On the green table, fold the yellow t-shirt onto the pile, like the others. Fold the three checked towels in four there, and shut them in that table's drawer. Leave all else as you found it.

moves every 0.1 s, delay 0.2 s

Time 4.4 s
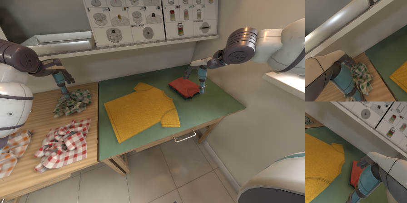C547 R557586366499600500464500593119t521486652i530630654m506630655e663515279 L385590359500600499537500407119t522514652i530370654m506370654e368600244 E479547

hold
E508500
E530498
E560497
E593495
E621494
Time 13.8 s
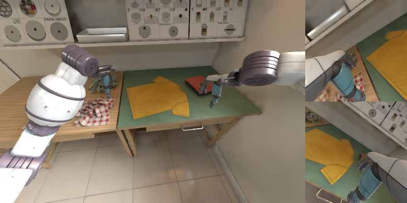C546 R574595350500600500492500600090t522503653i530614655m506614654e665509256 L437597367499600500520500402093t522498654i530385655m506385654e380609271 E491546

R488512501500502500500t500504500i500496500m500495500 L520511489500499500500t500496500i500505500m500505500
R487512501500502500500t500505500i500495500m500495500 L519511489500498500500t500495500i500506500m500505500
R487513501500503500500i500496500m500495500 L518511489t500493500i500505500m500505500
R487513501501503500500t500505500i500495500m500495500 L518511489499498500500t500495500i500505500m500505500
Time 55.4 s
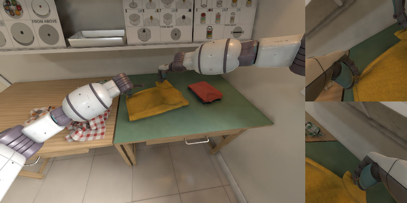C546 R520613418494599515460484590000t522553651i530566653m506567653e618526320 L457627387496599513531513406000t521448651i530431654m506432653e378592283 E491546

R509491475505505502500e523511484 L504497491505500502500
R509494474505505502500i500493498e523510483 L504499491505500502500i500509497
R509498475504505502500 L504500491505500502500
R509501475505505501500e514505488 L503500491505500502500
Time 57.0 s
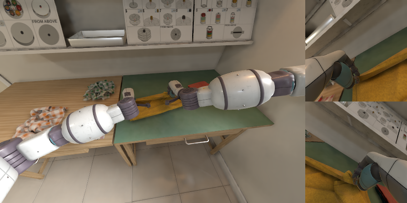C546 R532618382496589545491454589000t521553651i530566654m506567653e639534304 L462627374486589542528545415000t521448651i530431654m505433654e374599274 E491546

R502515491504505500500e487501512 L501505494504500501500
R502513493504505500500e488503511 L501504494504500502500
R501508496 L501503496
R501504499501501499500
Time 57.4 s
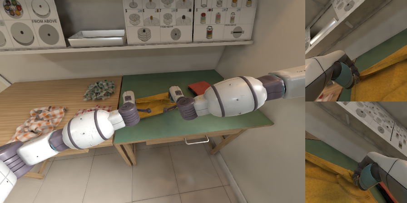C546 R534624378499586551497449586000t521553651i530566654m506567653e635535308 L462629371484586548527551418000t521448651i529431654m505433653e374601272 E491546

hold
hold
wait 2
R500498496 L501498497501500500500i500510497m501503499
R500496493500500501500t501505498i500496498m500499499 L502496494t502493498i500507498m501501499
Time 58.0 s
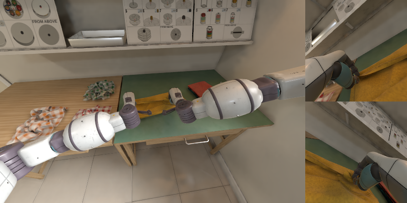C546 R534626377500585553499447585000t521553651i530566654m506567653e633536310 L462630371483585550527552419000t521448651i529431654m505433653e374602271 E491546

R501496491t500495501i500504500m500504500 L502496491t501504500i500499499m501496500
R500496491t500492502i500505501m500504501 L503497490t500506502i500498500m500496501
R500497491499500500500t500488502i500508501m500508501 L504499489499500499500t501510502i500494500m500493501
R500497491498500500500t500493502i500504501m500504501 L504499489498500499500t500508502i500496501m500496501
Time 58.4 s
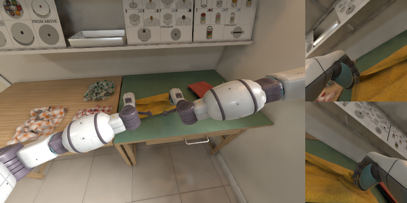C546 R534624374499585553499447585000t521552651i530568653m506569653e634536309 L463628368483585550527553420000t521450652i530431654m506431653e374602270 E491546

R500497491496500500500t500493501i500506500m500505500 L503499489497499499500t500507500i500494500m500495500e500499501
R500496492496500500500t500498500i500502500m500501500 L504499489496500499500t500501500i500499500m500499500
R500495493496500500500t500495500i500505500m500504500 L503498493496500499500t500503500i500496500m500497500
R500495492496500500500t500499500i500501500m500501500 L501498497496500499500t500501500i500499500
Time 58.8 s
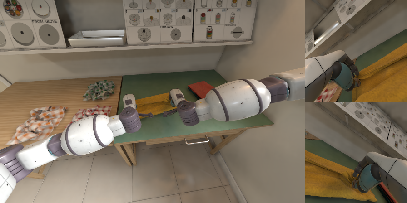C546 R534623370499587549499451587013t521542653i530574654m506575654e635535308 L465628363485586548528550418014t521459653i530425654m506425654e374603270 E491546

R501494493496500499500t500496500i500504500m500504500 L500497500496501499500t500505500i500495500m500495500
R502493494495499499500t500498500i500502500m500502500 L499495500496502499500t500501500i500499500m500499500
R502492494495499500500t500495500i500505500m500505500 L498493500496502498500t500504500i500496500m500496500
R502491494496499500500t500498500i500502500m500502500 L497493500495503498500t500501500i500499500m500499500
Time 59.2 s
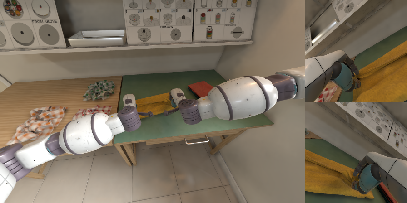C546 R534621367500589545499455589018t521539653i530577654m506577654e637532306 L465627361486589543528545415018t521461653i530423654m506423654e374602270 E491546

R503490495496498500500t501496500i500504500m500504500 L496493501495504499500t500505500i500495500m500495500
R503490496495497500500t501498500i500501500m500501500 L496491501496505499500t500501500i500499500m500499500
R503489496495497500500t500495500i500505500m500505500 L496490500496505499500t500504500i500496500m500496500
R503489495496497499500t500498500i500502500m500502500 L495489500496505499500t500501500i500499500m500499500e488485499
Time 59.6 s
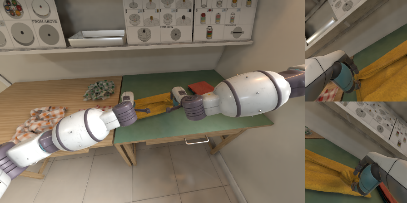C546 R535617364499592538496462592027t521535653i530582654m506582654e640528303 L464624361490592537524538411026t521465653i530419654m506419654e371599270 E491546

R503489496496497499500t500495500i500505500m500505500 L495488500496506499500t500505500i500496500m500496500
R503488497496497500500t500498500i500501500m500501500 L494488500496506499500t500501500i500499500m500499500
R503488498496497500500t500495500i500504500m500504500 L494488500496506499500t500504500i500496500m500496500
R504488499496497499500t500498500i500501500m500501500 L494488500496506499500t501501500i500499500m500499500
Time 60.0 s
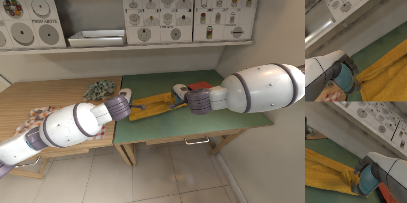C546 R536612362498595532492468594035t521531653i530586654m505586654e644524298 L462619361494594532517533407032t521468653i530416654m506416654e366593269 E491546

R504488499496496499500t500496500i500504500m500504500 L494488501496507499500t501504500i500496500m500496500
R503489499496497500500 L494489501497506499500t500505500i500496500m500496500
R502493500498498500500 L495493500498504499500m500496500
Lt500503500
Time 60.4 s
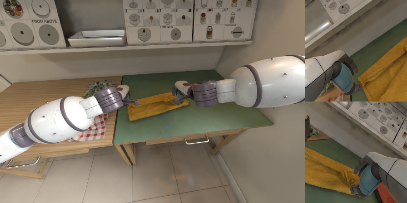C546 R538607361497596527487473595041t521527653i530589654m505589654e647520293 L460614361498596527508527404038t522471653i530413654m506413654e362588268 E491546

L500500501500500500500
R500500500
R499500500
R492500497499496500500 L499499501500502500500
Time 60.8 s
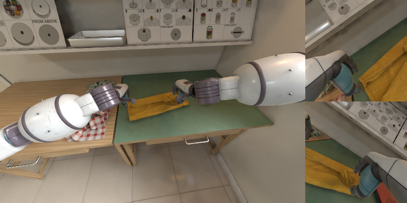C546 R538606361497597525486474596044t521526653i530590654m505590654e648519291 L459613361499597526506526404044t521475653i530410654m506410654e360586267 E491546

R485500495498492500500 L499499502499505500500t500499500
R481501495497491500500 L498500503499506500500
R480502495497490500500 L498501504499507500500e493491496
R480501494498489499500 L499501504499508500500
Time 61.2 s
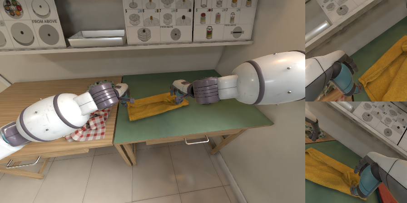C546 R534606360495597523478476595044t521526653i530590654m505590654e647518293 L459613362500597525501525403044t521474653i530410654m506410654e359585266 E491546

R479501493498489499500t500501500i500499500m500499500 L499500504499508500500i500501500m500501500
R478502493497488500500 L498501503499508500500
R477503494496487499500 L498500504499508499500
R475503494497487499500t500503500 L499500504499509499500
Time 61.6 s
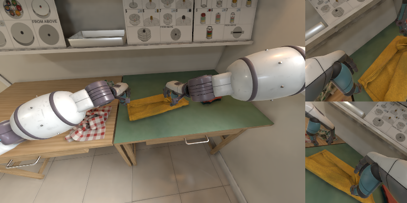C546 R525607357493598519463480591044t521526653i530590654m505590654e643515297 L458614363502597524490524403043t521474653i530410654m506410654e357582265 E491546

R474503493497486499500t500501500 L498501505499510500500
R473505493496485499500 L498502505498511500500
R473505494496484498500i500499500m500499500e478488516 L498502505498512500500t500499500m500501500
R472505493497484498500e473486517 L498502506498512500500
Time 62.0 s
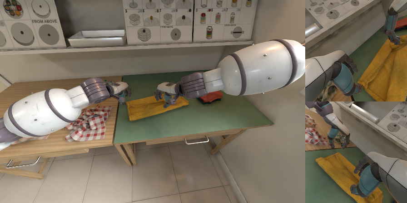C546 R514608354492599512445485582041t521528653i530589654m505589654e636510302 L458614365505598521476522405043t521474653i530411654m506410654e354579263 E491546

R472505493497484498500e470481517 L499502506498513500500
R472506493497483497500e466476517 L499503505498513500500
R472506494497483497500e464480517 L498502506499513500500
R473507494497483497500e464484516 L498503506499514501500
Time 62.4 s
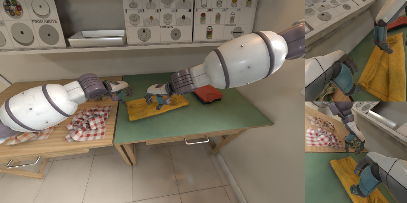C546 R501610351494600506426491567041t521528653i530588654m505589654e624503310 L458615367507598517458518411041t522473653i530411654m506411654e353575263 E491546

R474507495497483497500e462483515 L499504506498514501500
R475508496497483497500e462485514 L500504506498513500500
R476508496498484497500e472504515 L500506505498513500500
R477508496498485496500e487524516 L500507505499513501500
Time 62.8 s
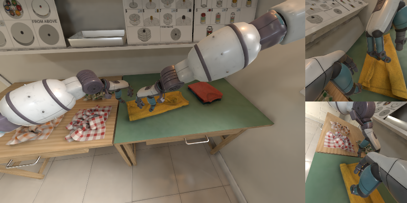C546 R490613348498600501411498545041t521528653i530588654m505589654e608495317 L457616370509599513441516421041t522473653i530411654m506411654e352572265 E491546

R480509496499486497500e495534515 L501507506499513501500
R482510496499486497500e497537514 L502508505498512501500
R483508496499487497500e497540513 L501508504498511501500
R483507497499488498500e498540511 L501508504499511501500
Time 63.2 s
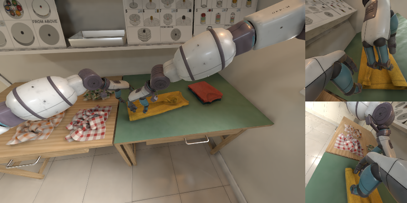C546 R480617347504600499403504525041t521528653i530588654m505589654e600502324 L457620372510599509426513434041t522473653i530411654m506411654e354570268 E491546

R485508497500489498500e498543510 L501509504499510501500e504505505
R486509497500489498500e498546508 L501508504499510502500e507502510
R487507499500490498500e497550507 L501506504499509502500
R489507499500491498500e499552504 L502506503499508501500
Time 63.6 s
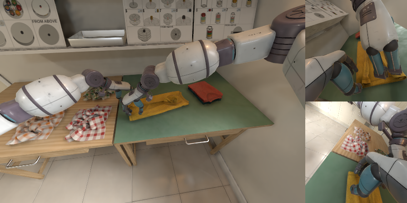C546 R473621345509600499401509507041t521528653i530588654m505589654e598519329 L458623373509599506416511447041t522473653i530411654m506411654e357571271 E491546

R491507499500493498500e499557501 L501506503499507501500
R493504500501495499500e499547499 L500503502500506501500
Re499526499 L501503500
hold
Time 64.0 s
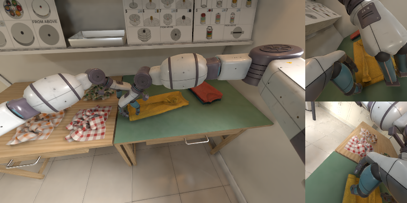C546 R469624345512599500401512494041t521528653i530588654m505589654e597542331 L458626374508600504410509457041t522473653i530411654m506411654e360572275 E491546

R500500499500500500500
hold
L500501500
hold
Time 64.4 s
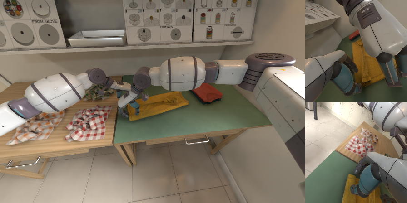C546 R468624345512599501401512493041t521528653i530588654m505589654e597548331 L458626374508600504409509459041t522473653i530411654m506411654e361572276 E491546

hold
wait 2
R500502499 L500502500
R500504499 L501504499
R501506499 L502505499
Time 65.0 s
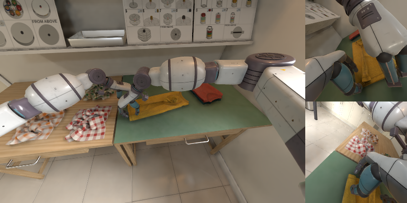C546 R468624345512599501401512493041t521528653i530588654m505589654e597548331 L458626374508600504409509458041t522473653i530411654m506411654e361573276 E491546

R501506500 L502505499
R501506500e501506499 L502505499
R500505500e501506499 L502505499
R500505500e499503500 L502505499
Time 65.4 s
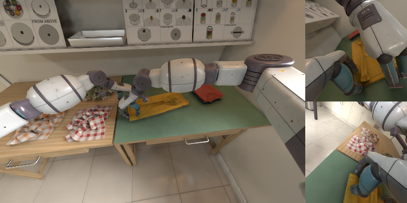C546 R469627344512599501401512493041t521528653i530588654m505589654e597549330 L459628374508600504409508458041t522473653i530411654m506411654e361573276 E491546

R500505499e499503500 L501504499
hold
hold
L500500500
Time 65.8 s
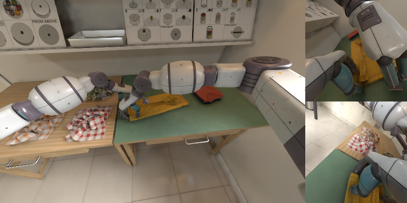C546 R469629344512599501401512493041t521528653i530588654m505589654e597551330 L460630373508600504409509459041t522473653i530411654m506411654e361574275 E491546

R501500500
hold
R500502500 L500501500
R500503500 L500503500
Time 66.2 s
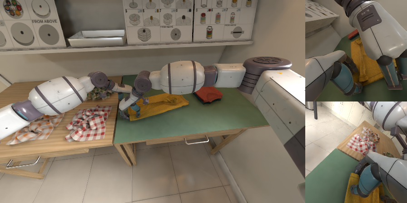C546 R469629344512599501401512493041t521528653i530588654m505589654e598551330 L460630373508600504409509458041t522473653i530411654m506411654e361574275 E491546

R500503500 L500504500
R500503500 L500503500
R500503500 L500503500
R501503500
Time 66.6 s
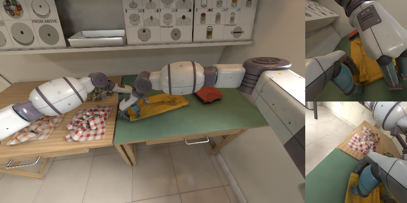C546 R469630344512599501401512493041t521528653i530588654m505589654e598552330 L460631373508600504409509458041t521473653i530411654m506411654e361575275 E491546

R501504500
L501504501
hold
Rt500501500m501499500 Lt500498500i500501500m500502500
R502503501t500502500m501500500 L501503501t500499500i500499500m499500500
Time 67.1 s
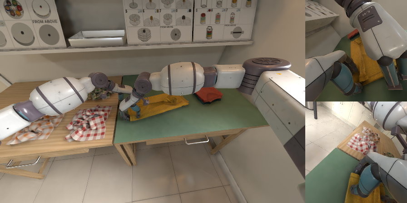C546 R469630344512599501401512493040t521527653i530588654m505588654e598552330 L460631374507600504409508458041t521473653i530411654m506411654e362575276 E491546

R503503501t501508499i500496500m500498500 L502503501t500493499i500503500m500502500
R503503501t501514497i499491498m500496499 L503503502500500499500t501487498i500507499m500504499
R504503501t501515497i499489498m500495499 L503503502t501482496i500510498m501505498
R504503501t501512497i500490498m500495499 L503502502t501485497i500509498m500505499
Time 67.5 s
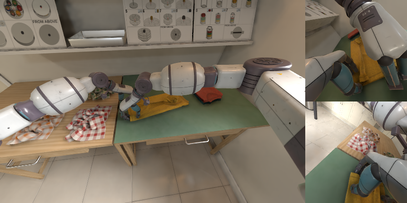C546 R469630344511599501401511493036t522531653i530589655m506588654e598552330 L460631374507600504409508458039t521472653i530412654m506413654e362575276 E491546

R504502500m500495499 L503501501t501489498i500507499m500505500
R504502500t500505499i500496499m500495499 L503501501m500504500
Rt500504500i500496500m500496500 L503502501t500495499i500504499m500504499
R503502501m500496500 L502502501t500495499i500505499m500504499
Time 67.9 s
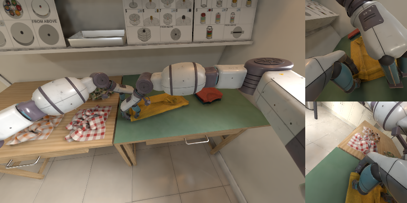C546 R471631344512599501401512493015t523544650i530578652m506582653e599552330 L461632374508600504409509458014t523455650i530422653m506419653e362576276 E491546

R504502501t500504500i500496500m500497500 L502502501t500495499m500504500
R504502500t500504499i500495499m500496500 L503502502i500504500
R503502500t500504499m500496500 L503503502t500496499i500504500m500503500
R503503501t501504499i500495499m500496500 L502503501t500495499i500504500m500503500
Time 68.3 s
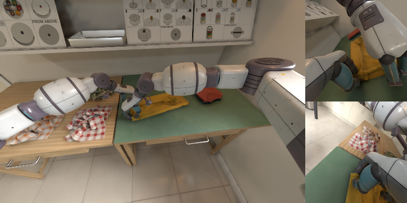C546 R472631344512599501401512493008t522548650i530575653m506579653e600552329 L463632375508600504409509458007t523452650i530426652m506423653e363576277 E491546

R504503501i500495499 L502502501
R504503501m500497500 L502503502t500494498i500504499m500502500
R504503501t501504499i499494498m500496499 L503503502t500493498i500504499m500503500
Li500504499
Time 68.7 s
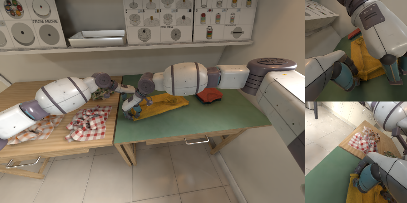C546 R473631345512599501401512493005t522550649i530574653m506576653e601552329 L464632375508600504409509459004t523452650i530428653m506426653e364576278 E491546

Rt501505499i500494498
R502503500 Lt500492498i500505499
R502504500i500493498 Lm500501500
Lt500491498m500502500
Rm500497500 L500504501i500505498
Rt501505499 Lt500490497i500506498
Lm500503499
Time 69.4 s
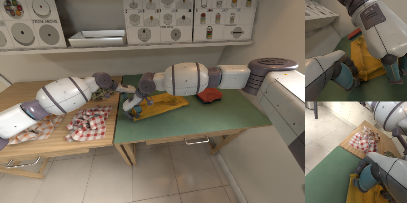C546 R473631345511599501401512493003t522551650i530573653m506574653e601552329 L464632376508600504409509458003t523452651i530429653m506429653e364576278 E491546

Rm501496499
Rt501506498i500492498
R502502501 L501503501
R503495501m500496499e501488501 L502496501
R505488502499499501500e503476501 L503487501499500501500
R505481503t501507498e505471500 L504481502
R506480502500500502500m500498499e504472499 L505479501499500501500i499507498
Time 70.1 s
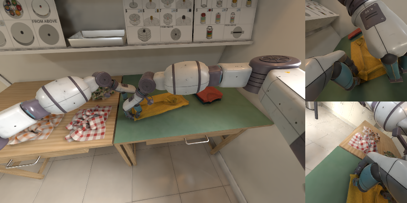C546 R474629344512599501401512492000t522551650i530572653m506572653e602550329 L464630375508600503409509458002t523451651i530428653m506429653e364576278 E491546

R506480502i500492498 L506480501499500502500
R507481503499500502500 L507480502
R508481503499500502500m500498500e510487495 L509481502499501502500t500490497
R510481504499500502500t501508497e509479495 L510480503499501502500
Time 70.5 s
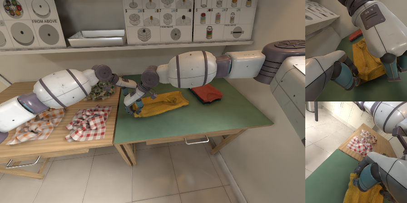C546 R476620346509600501401509492000t522551651i530571653m506571653e604538328 L467622376506600502409506458002t523451651i529428654m506429653e365572281 E491546

R513479505500500502500i499492497m500497499 L512479504499500502500
R515479506500500503500t501509497 L514479504499500503500i500508497m500503499
R518478508499500503500 L518478506499500503500e514484518
R521480508499500503500 L521480507498500503500
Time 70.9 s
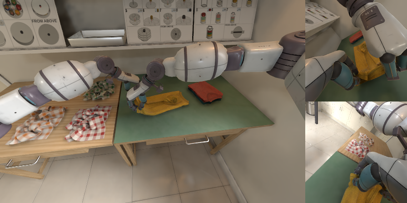C546 R481611347505600501400505492000t522551651i530571654m506569653e610531325 L471613377503600501409503459002t523451651i529428654m506429653e368567286 E491546

R523482508499500503500 L523481507498500503500t500489496
R524484508499500503500e521495486 L524483508499500504500
R525485509499500504500e523491484 L525484509499500504500
R527486509500500505500 L527486509498500504500
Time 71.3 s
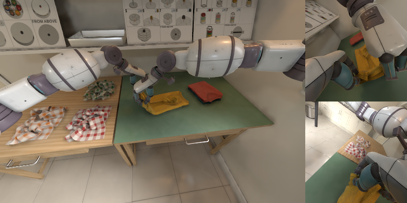C546 R490603351500600499400500492000t522551651i530571654m506569653e619531320 L480604380498600498409497459001t523451652i529428654m506430653e375562294 E491546

R530488510499500505500 L530489509498500504500
R533488512499500505500e525501480 L533487511499500504500
R534490512499500505500e524497480 L535490511499500504500e519491511
R534492512499500505500 L535492511498500505500e537487522
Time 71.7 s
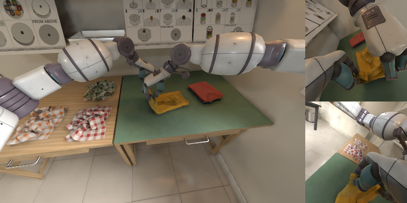C546 R502597355493600499401492492000t522551651i530571654m506569653e630530312 L492599384492600496409491459001t523451652i529429654m506430653e386557303 E491546

R533497511499500505500 L534497511497500506500e540488521
R533499512499500505500e519505481 L535496513499500505500e539487518
R534505511499500504500e517503483 L534505511499500504500e537494515
R533506511500500504500e515505484 L534507511499500504500e539495514
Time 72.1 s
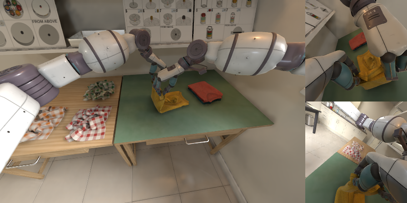C546 R516594360484599498402484492000t522551651i530571654m506569653e640530303 L506595389485599493410483459001t523451652i529429653m506430653e402550313 E491546

R533510511500500504500 L532510511498500504500e540497512
R532513511499500504500 L532511511499500504500
R530513511499500504500 L531512510499500504500
R528514509499500504500e508502490 L528515509499500504500
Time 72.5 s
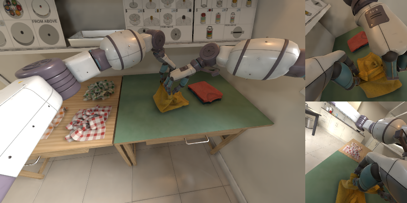C546 R531597364478597498403478492000t522551651i530571654m506569653e647533296 L521599394479597489411477460001t523451652i529429653m506430653e420549319 E491546

R524514508500500503500 L524514508499500503500
R521514507500500503500 L521513507500500503500
R519516506499500503500 L519516506500500503500
R518516506500500503500 L518516506499500503500
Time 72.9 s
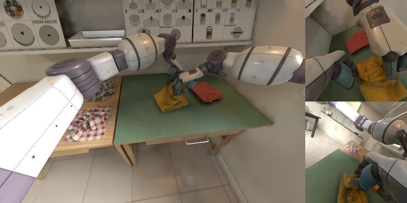C546 R542604368472596497404472492000t522551651i530571654m506569653e650536292 L532605397474596487413471460001t523451652i529429653m506430653e437549322 E491546

R516517506500500503500 L516517506499501503500
R514518504500500503500e501502499 L515518505499501503500
R513519504499500503500e500502500 L513519504499500503500e527503500
R511518504499500503500 L512519504500500503500
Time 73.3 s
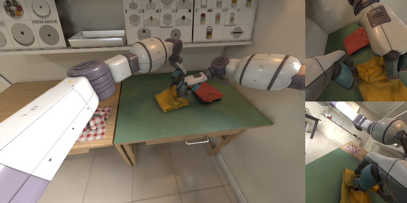C546 R549611371467594497406467492000t522551651i530571654m506569653e652540290 L539612400470594485414466462001t523451652i529429653m506430653e450551323 E491546

R511519503500500503500 L511517504500500503500
R510521503500500503500 L510520503499500503500
R509520503 L509520503500500503500
R508518502500500502500e498505502 L508519503500500502500
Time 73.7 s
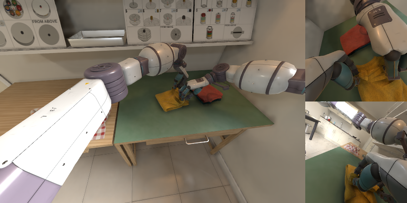C546 R554619372463593496408462492000t522551651i530571654m506569652e652542290 L544620401465592483416462462001t523451652i529429653m506430653e462553322 E491546

R504511501e499501501 L505512502
R501504501
hold
hold
